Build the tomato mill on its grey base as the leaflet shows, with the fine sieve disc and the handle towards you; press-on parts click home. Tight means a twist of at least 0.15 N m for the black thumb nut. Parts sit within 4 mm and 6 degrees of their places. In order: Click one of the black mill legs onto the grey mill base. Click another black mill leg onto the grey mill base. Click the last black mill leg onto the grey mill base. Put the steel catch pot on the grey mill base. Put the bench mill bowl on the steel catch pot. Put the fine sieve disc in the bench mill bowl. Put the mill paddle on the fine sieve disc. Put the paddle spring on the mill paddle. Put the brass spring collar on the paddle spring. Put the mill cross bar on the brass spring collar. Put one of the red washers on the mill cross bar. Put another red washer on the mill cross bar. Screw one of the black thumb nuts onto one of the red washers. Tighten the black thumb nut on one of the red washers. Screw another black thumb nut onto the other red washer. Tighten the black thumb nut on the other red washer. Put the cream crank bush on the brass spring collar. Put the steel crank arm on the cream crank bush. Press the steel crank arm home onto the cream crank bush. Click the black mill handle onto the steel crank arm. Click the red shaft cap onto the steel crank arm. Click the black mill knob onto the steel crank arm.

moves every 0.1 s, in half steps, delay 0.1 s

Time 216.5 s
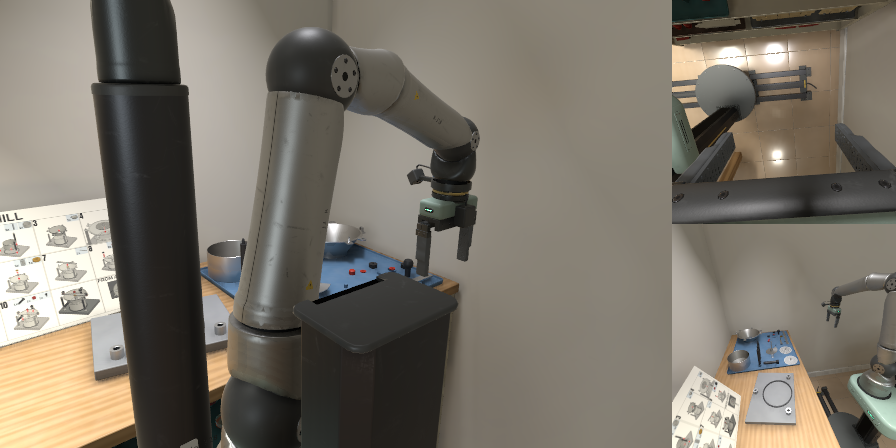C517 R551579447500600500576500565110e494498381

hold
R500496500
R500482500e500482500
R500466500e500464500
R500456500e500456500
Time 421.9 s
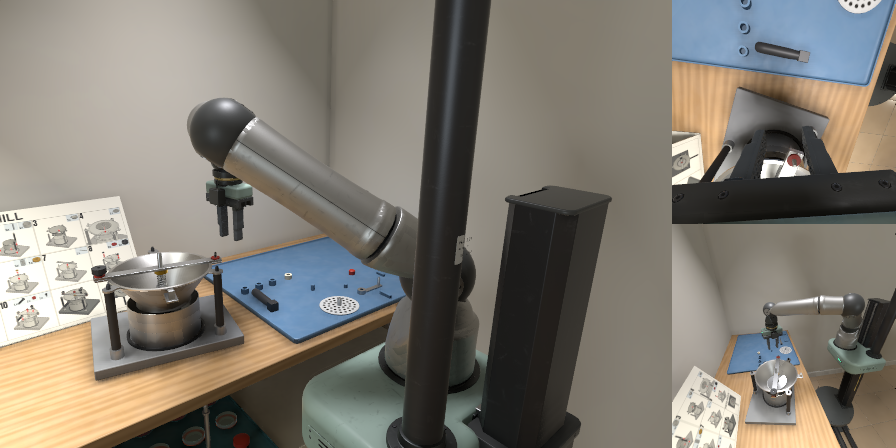C517 R444588509500600500580500440039e461517421

R585516560500506500500e507498553
R585516560500504500500e508500555
R586516562502504499500e510502559
R585516560502506499500e512504562
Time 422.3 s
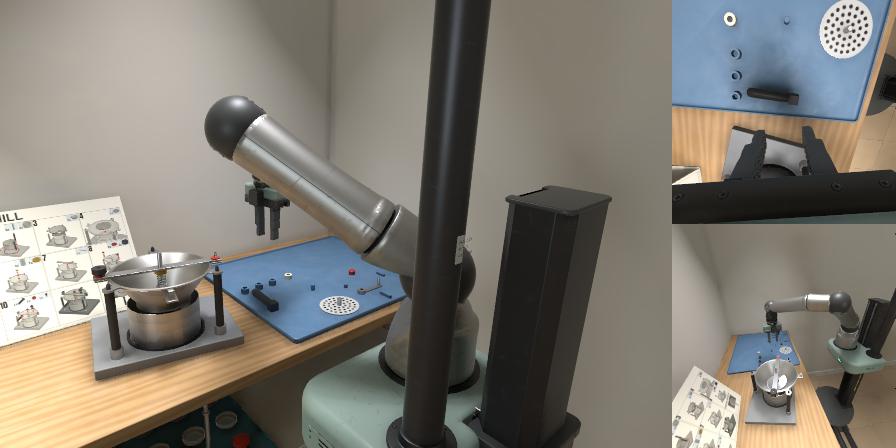C517 R464592523500600500577500437039e463517434

R585514560500506500500e516506565
R586514562500504500500e519508570
R586516562500504500500e522510571
R585516560500506500500e526514570
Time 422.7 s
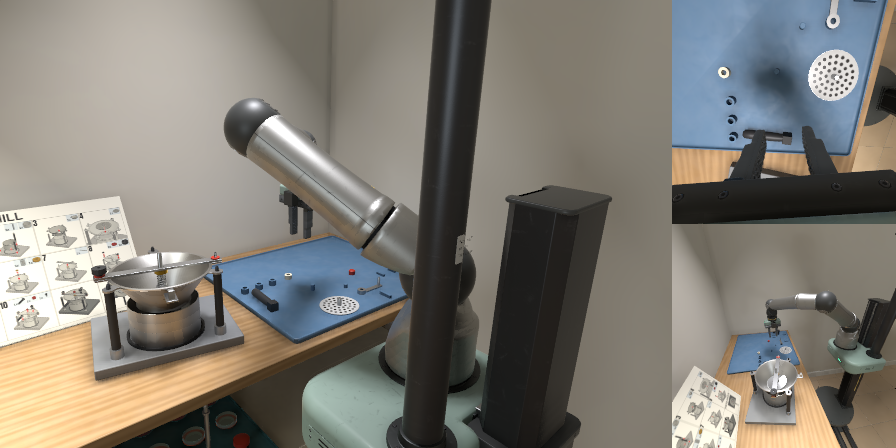C517 R483596537499600500575500434039e467519450

R585516560502506499500e529516571
R583516561502504499500e533516571
R585516560500504500500e537518573
R587516561500506500500e541522573
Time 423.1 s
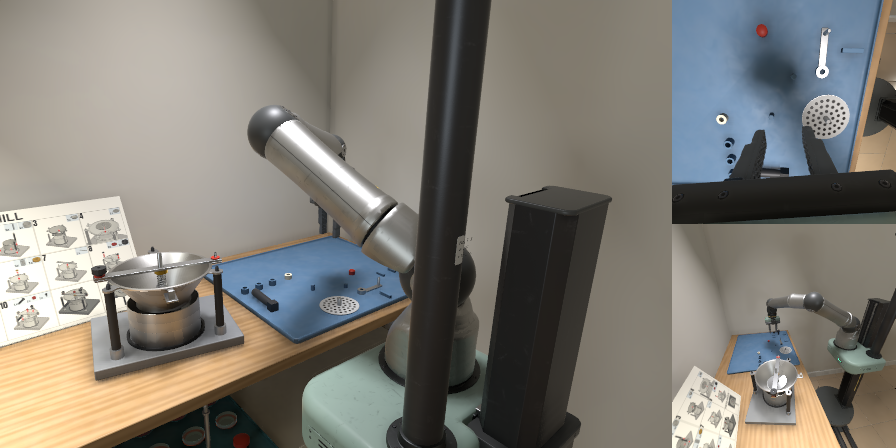C517 R502599550500600500572500431039e475523466

R585516560e547522570
R585516560502504499500e551526570
R586516562502506499500e556528570
R585516560500506500500e561530567
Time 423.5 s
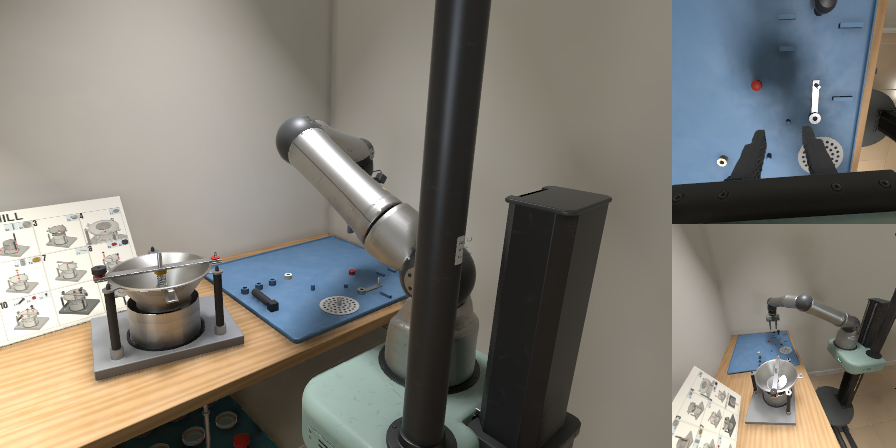C517 R521603564500600500570500428039e486529482

R585516560500504500500e567532565
R585518560503504501500e570536562
R583522561503506501500
R582530559500506500500
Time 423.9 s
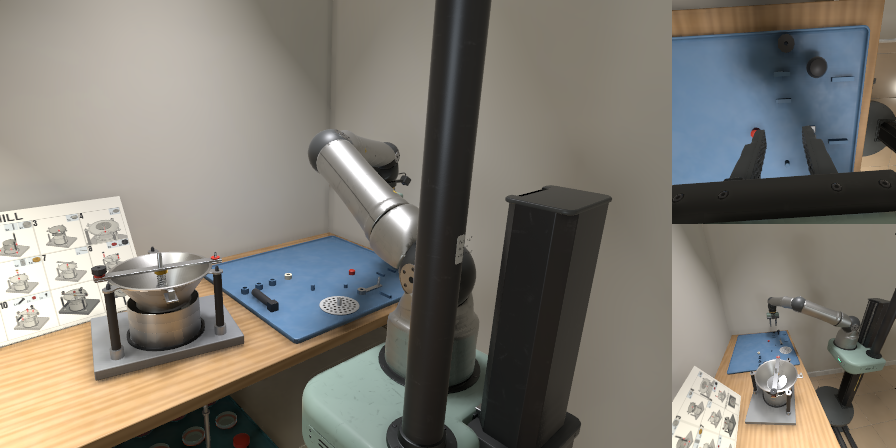C517 R540607577500600500567500426039e503537496

R578540557500504500500
R569554548502504499500
R554564538
R530558524
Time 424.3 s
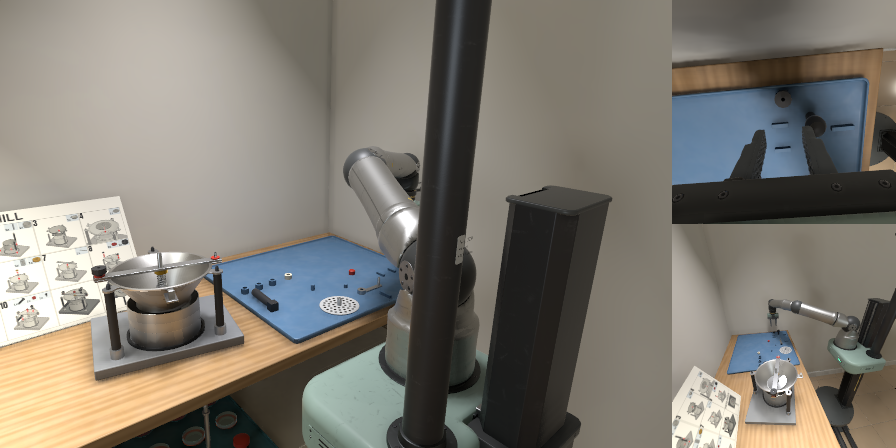C517 R556619588501600499565499424039e520549506

R512544509
R502522503
R501506502
R500500500501502502500e496506500
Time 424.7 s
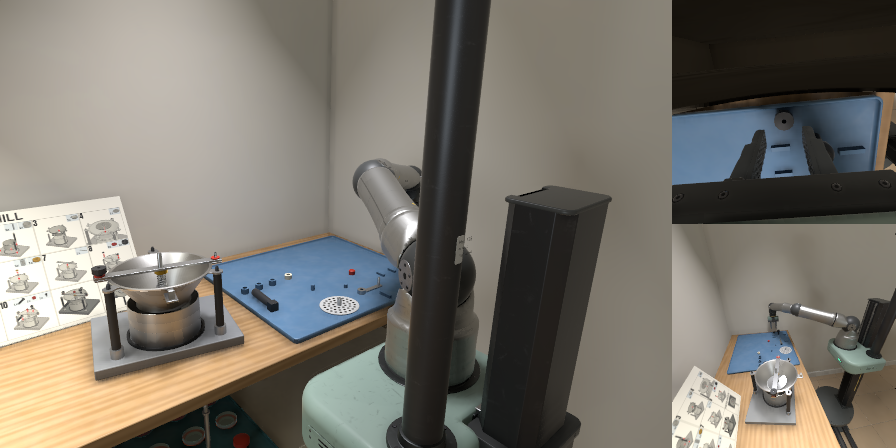C517 R557625590501600500565500424039e523552507

hold
R500500500500500500500
R502502499
R500508500
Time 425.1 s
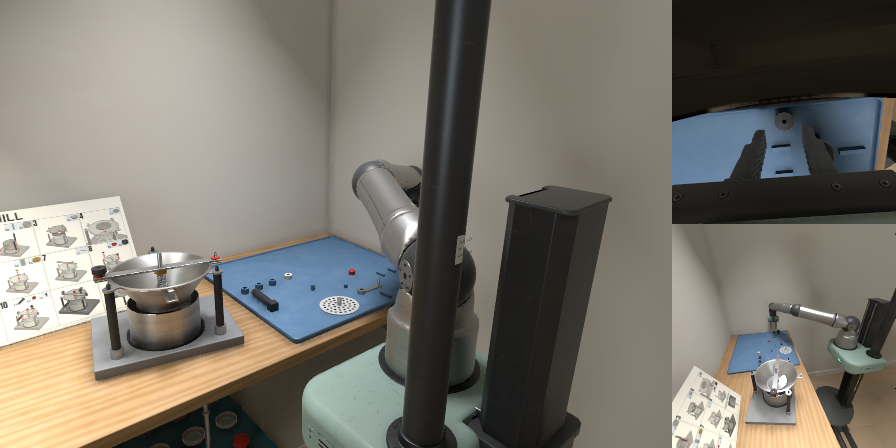C517 R557625590500600500564500423039e522553507

R499516498
R499532498
R500548500
R501548502
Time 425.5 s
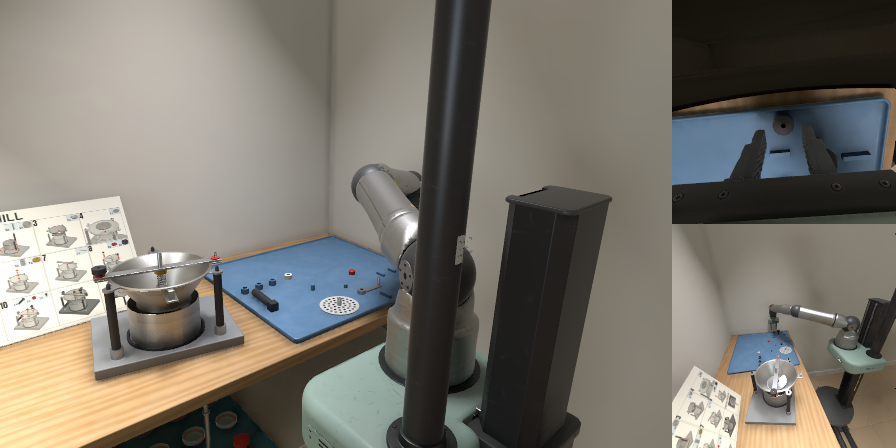C517 R557632590500600500564500423039e522556508

R500540500
R500528500
R500520500
R500512500
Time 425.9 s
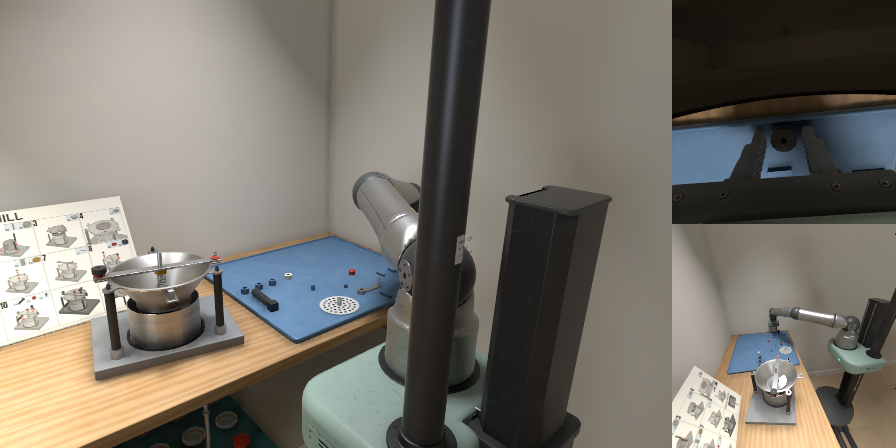C517 R557639590500600500564500423039e523560508

hold
hold
R500498500500500500461
hold
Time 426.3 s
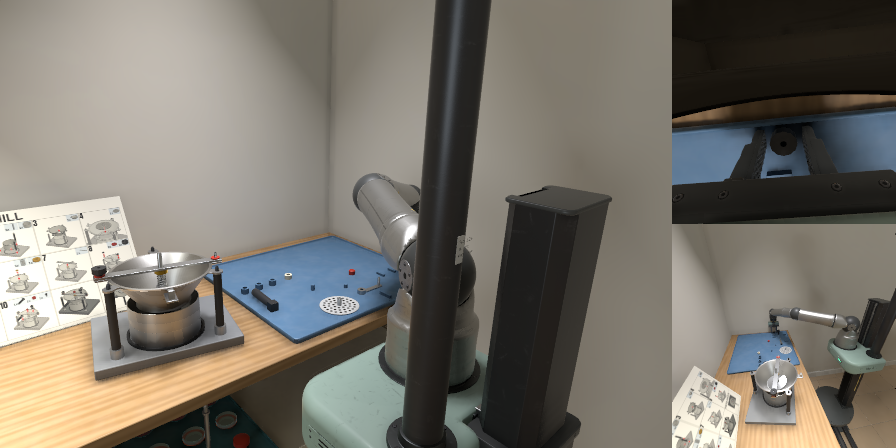C517 R557639590500600500564500423037e523560508

hold
hold
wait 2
R500476500
R500452500
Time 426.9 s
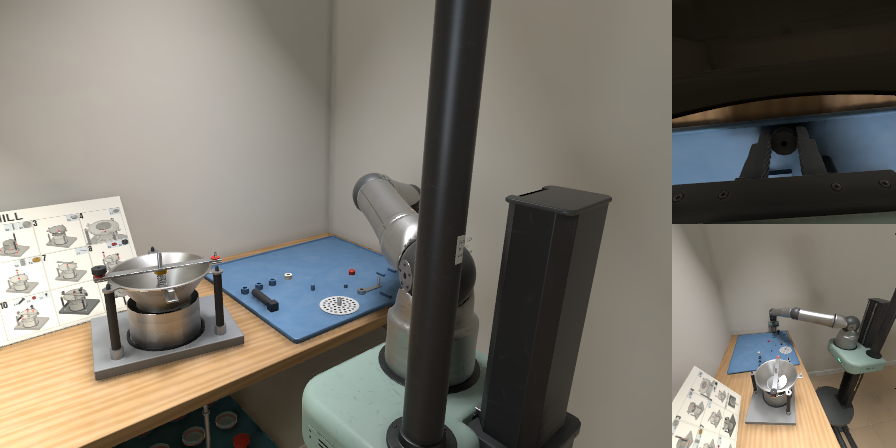C517 R557638589500600500564500423026e523559508

R499436498500498500500
R495436496499494498500e490468494
R483448487499482498500e473468490
R468464477500470500500e456466483
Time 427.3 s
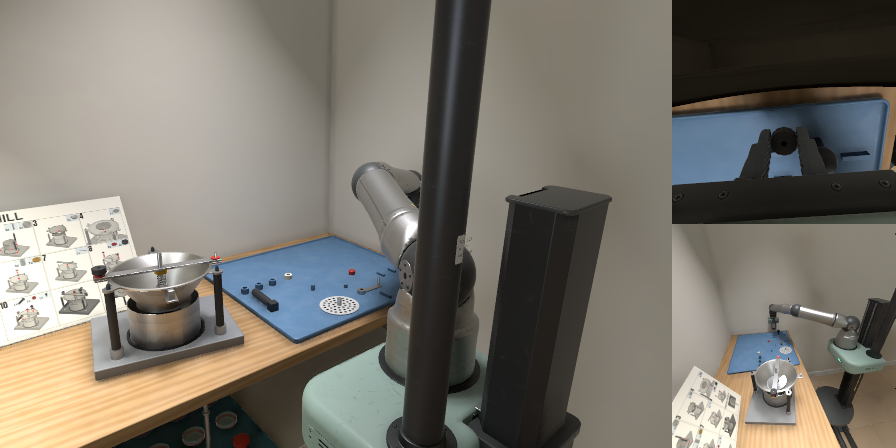C517 R556625589501600500567500426026e520551506

R455474466500456500500
R447478459500446500500
R443480456498444501500
R445482455497442499500
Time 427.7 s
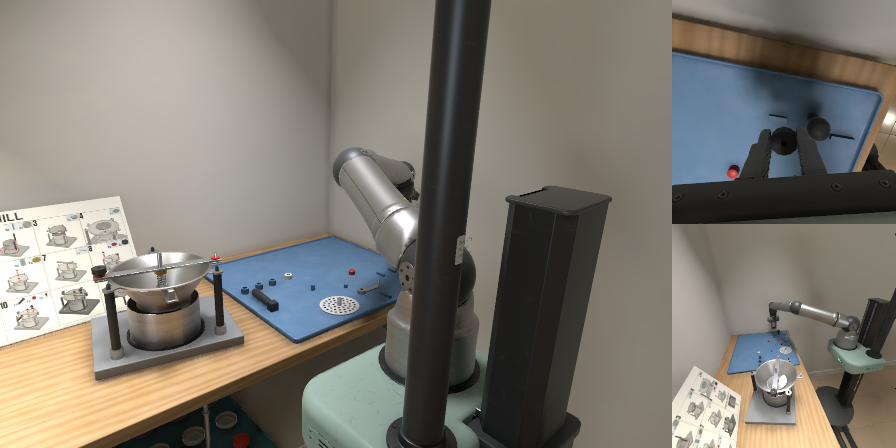C517 R546619581500600501589500454026e507541500

R445482455499442498500e448458461
R443480456500442500500e450462460
R446480457500442500500
R445482455499442498500
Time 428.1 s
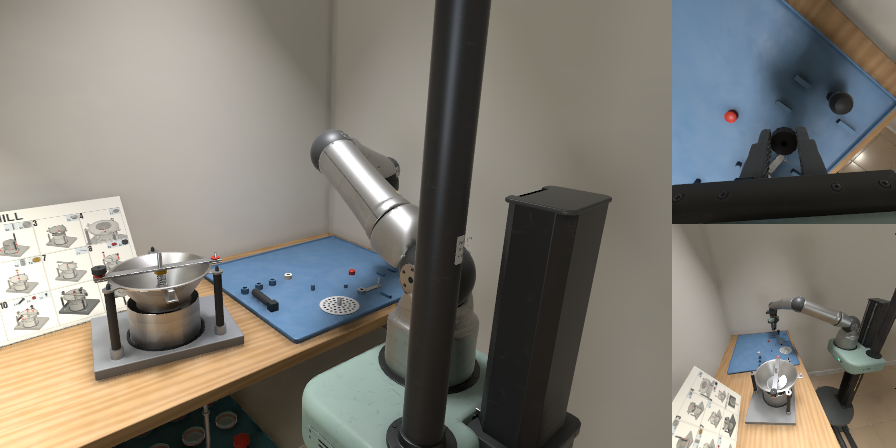C517 R533615571500600501600500498026e496531490

R443482456499442498500
R443480456498442501500
R445480455498442501500e474462455
R446480457500444500500
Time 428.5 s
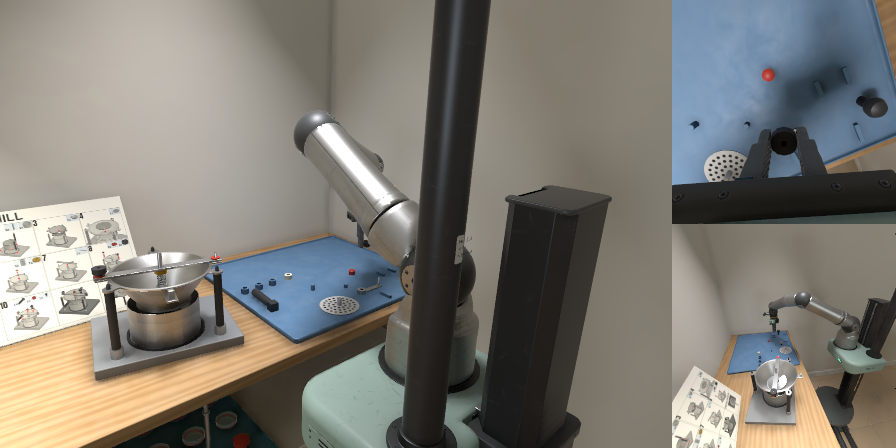C517 R521611561500600500591500542026e489521480

R443482456500444500500
R445482455500442500500
R443482456500442500500e487464452
R444480458499442498500e488468454
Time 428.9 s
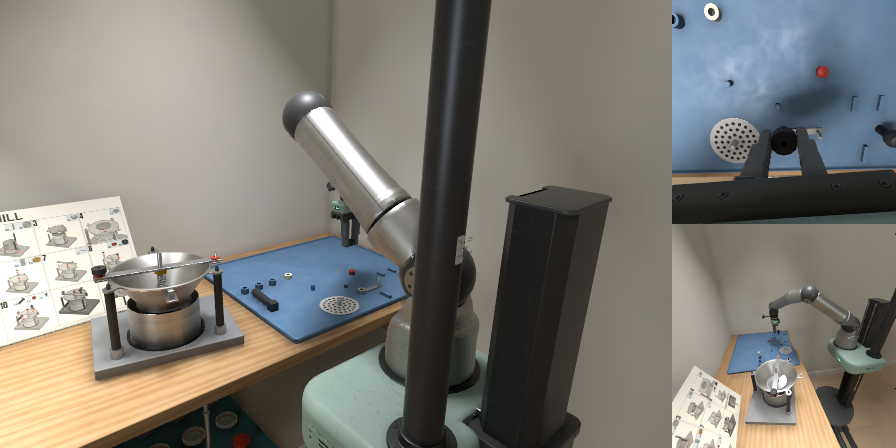C517 R508607551500600501563499578026e486512469

R445480455499442498500e495466455
R445482455498442501500e499466454
R445482455498444501500e501468458
R444480458500444500500e503468457
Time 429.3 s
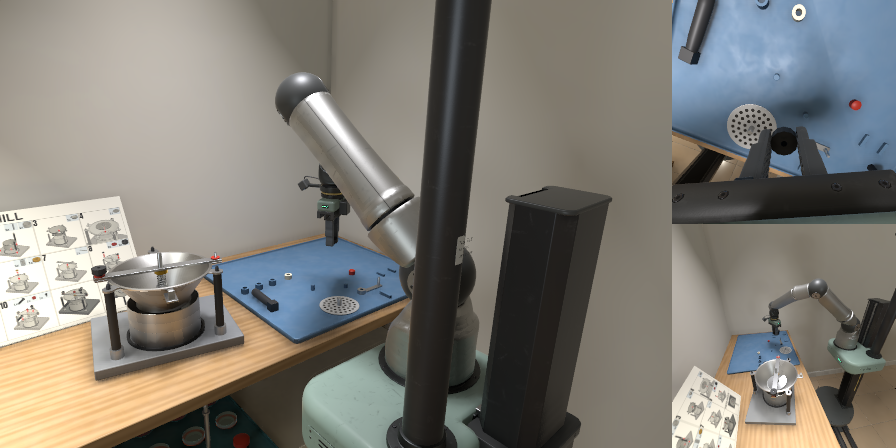C517 R496602541500600500522500597026e485505459

R443480456500442500500e504470459
R443482456500442500500
R443482456500442500500
R445480455500442500500
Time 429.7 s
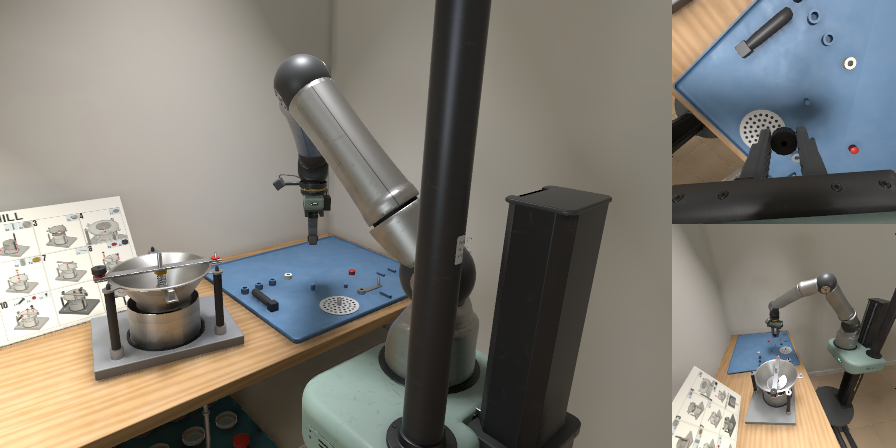C517 R483598531500600500477500597026e487498449

R445482455500444500500
R443482456498444501500e507482468
R443480456498442501500e506484469
R445482455500442500500
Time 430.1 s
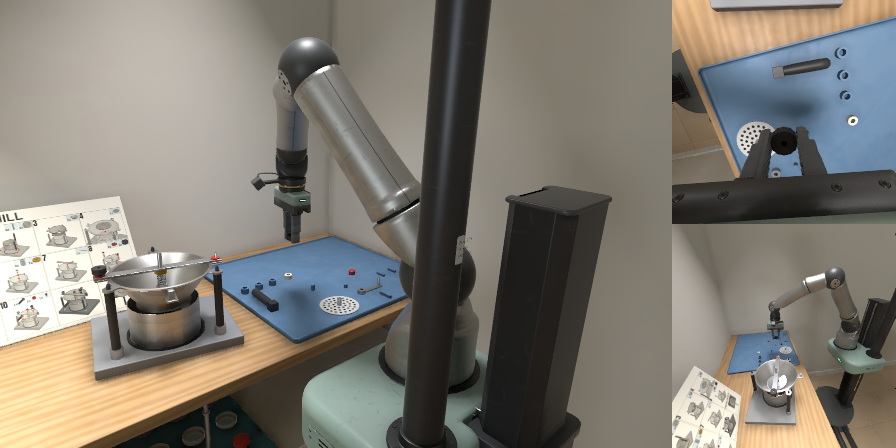C517 R470594521499600500437500578026e489493442

R446482457500442500500
R443482456500442500500
R443482456500444500500
R445480455500442500500
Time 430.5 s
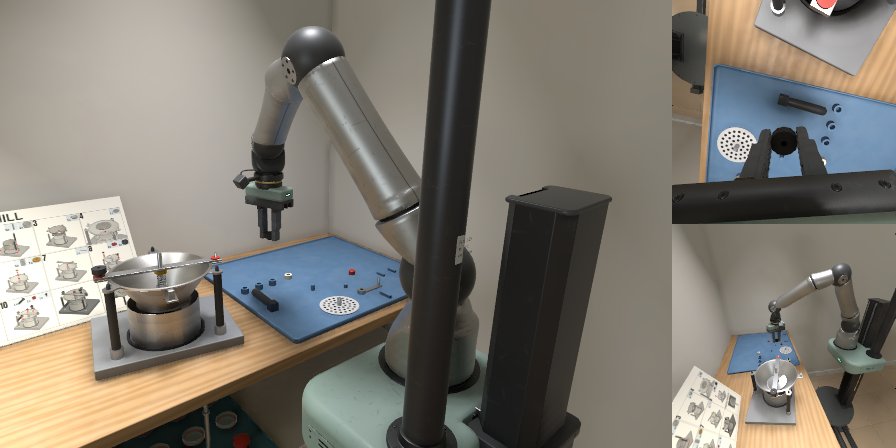C517 R458590511500600500409500542026e492490437

R446480457500442500500e503494480
R444482458500444500500e499496482
R442486455498442501500e499498487
R446488457498444501500
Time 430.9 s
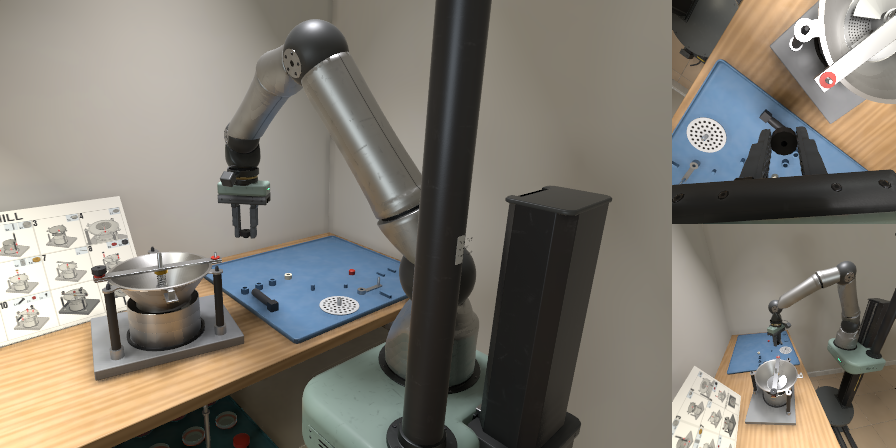C517 R445586502500600500400500498026e492489434

R450496460500448500500
R455506466500454500500
R468520477500468500500
R483528487499484503500
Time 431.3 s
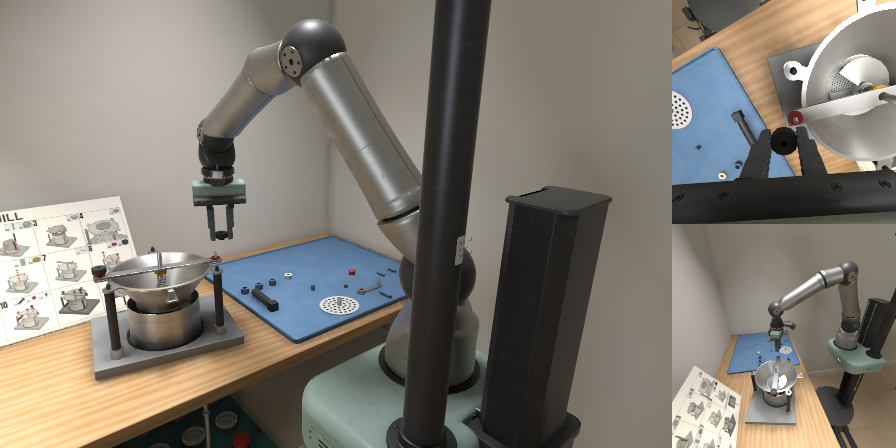C517 R435586493500600500408500461026e490490433

R494518494499494503500
R499506498500498500500
hold
hold
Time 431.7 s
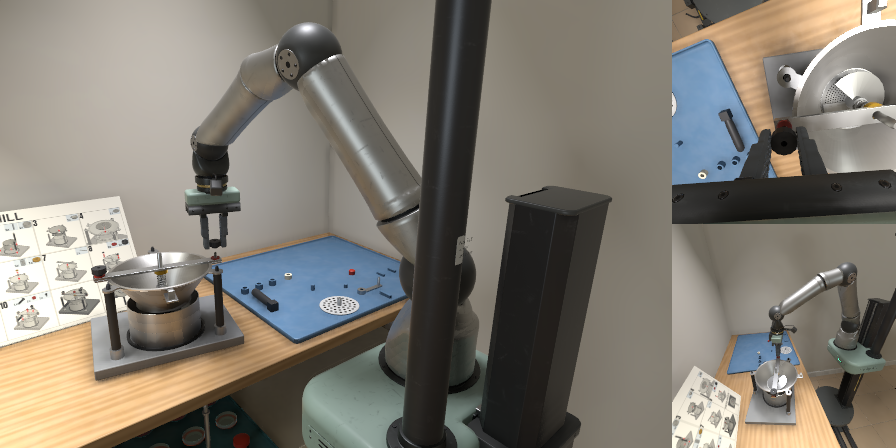C517 R433589492500600500410499456026e490491433

hold
R500504500
R500510500
R501512502
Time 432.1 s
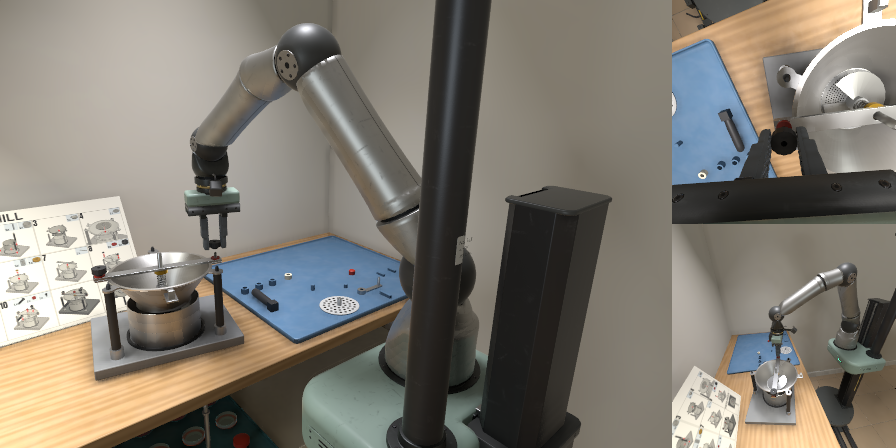C517 R433590492500600500410500457026e489491434

R501510502
R500510500
R500510500
R500510500
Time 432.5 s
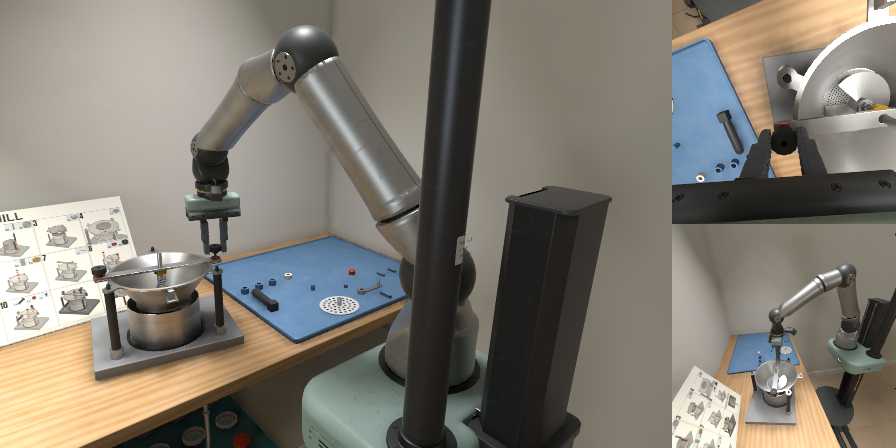C517 R433592492500600500410500457026e488491434

R500512500e500500509
R500508500e504500511
R502504499
hold
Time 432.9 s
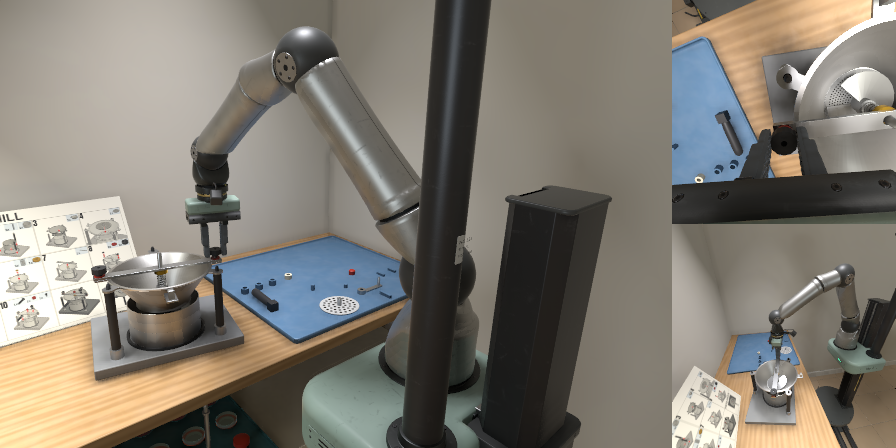C517 R433594492500600500410500457026e489492436

hold
R501502497500544500500
R501502497500590500500
R502502499500606500500e480508477
R502502499500608500500
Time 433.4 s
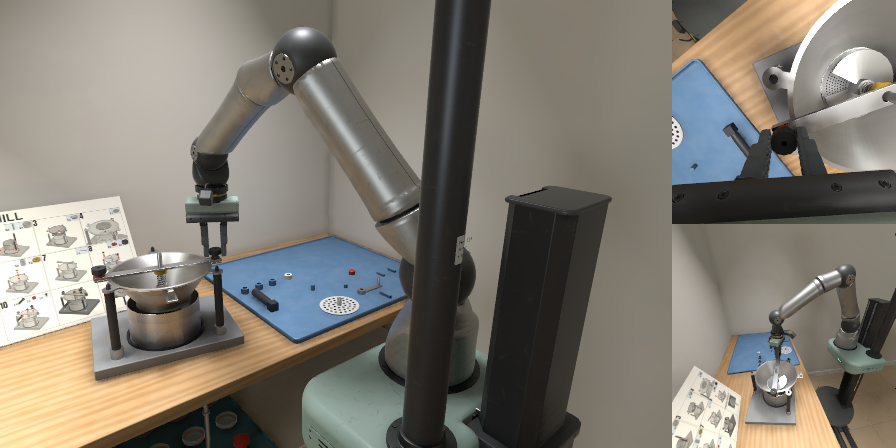C517 R433594492500600500400500499026e486493432

R502502499500608500500
R502502499500606500500e475512473
R502502499500606500500
R503502498500608500500
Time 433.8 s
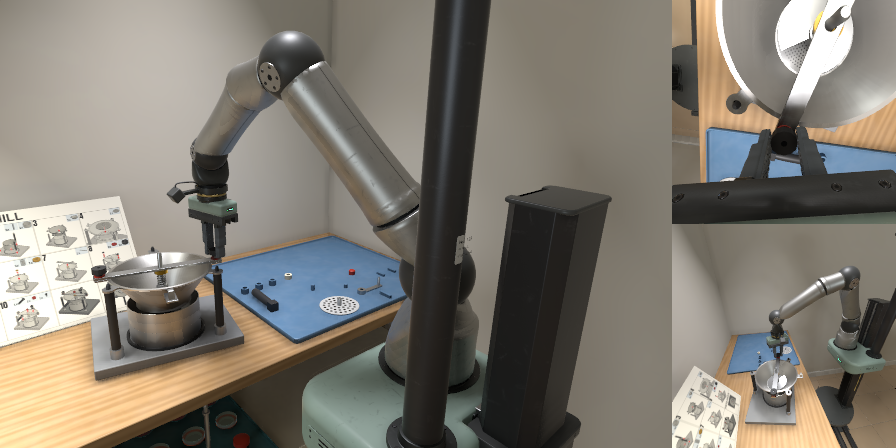C517 R433594492500600500431499573026e481495427

R503502498500608500500e474518471
R503502498500608500500
R503502498499608498500
R503502498499608498500e473524472
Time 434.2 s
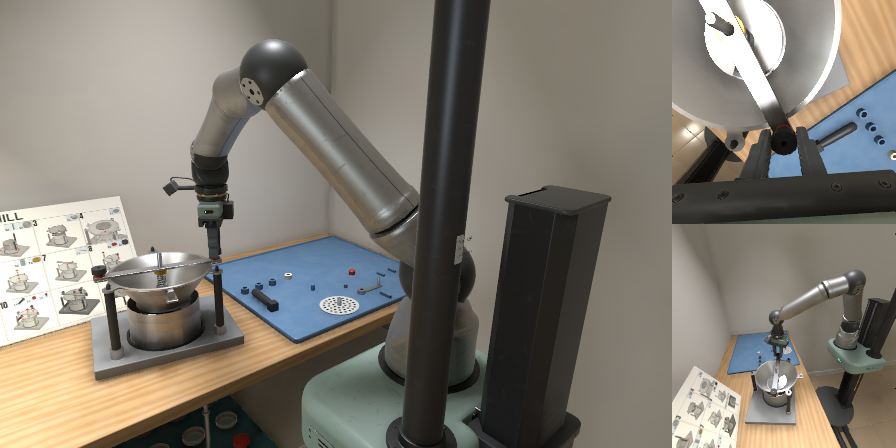C517 R433594493500600501507499600026e476499422

R502502496500608500500
R502502496500608500500e471528473
R502502496497608499500
R502502496497606499500e473532476
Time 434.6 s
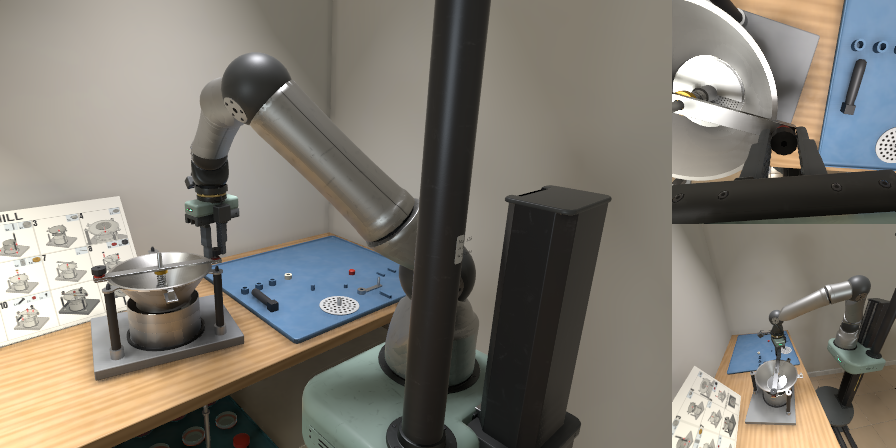C517 R433594493500600501578500562026e470505416

R502502496500606500500
R502502496500608500500e473534476
R502502496497608499500
R502502496497608499500
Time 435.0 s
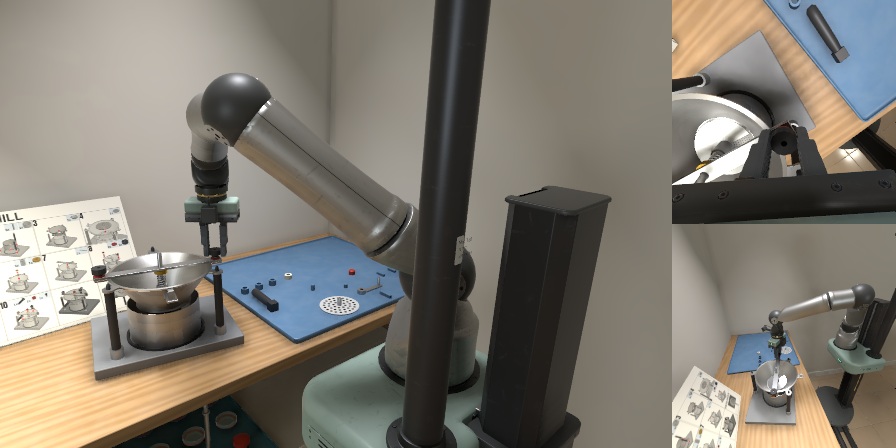C517 R433594493500600501599500484026e464512411

R502502496500606500500e475536480
R502502495500606500500
R500502496500608500500e478538485
R501502497499608498500
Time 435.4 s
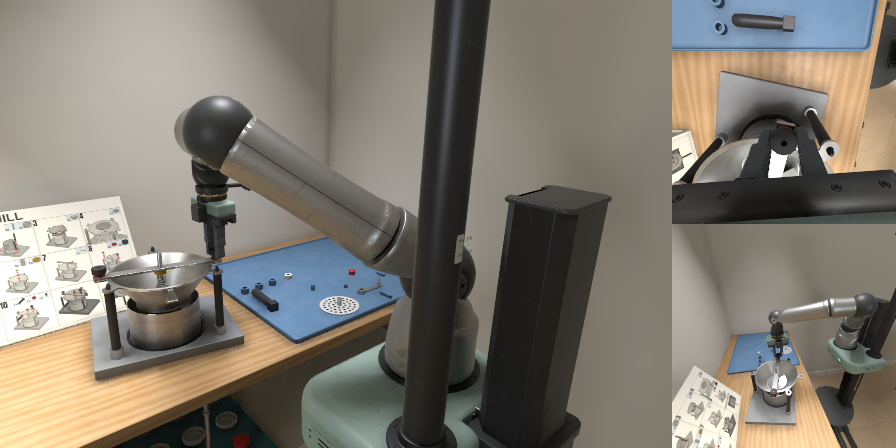C517 R433594493500600500556500417026e460519407

R501502497499608498500e480538489
R501502497500600500500
R501502497500562500500
hold
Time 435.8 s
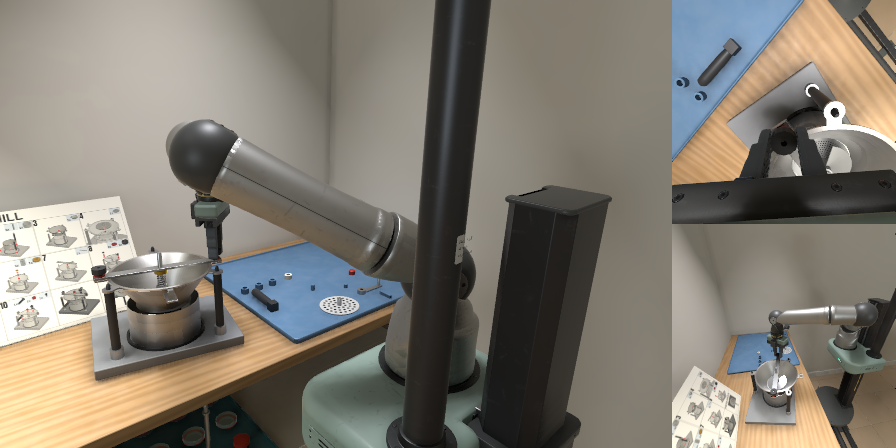C517 R433594493500600500484500401026e456525406

hold
hold
R500500500
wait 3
R500500500500500500511
hold
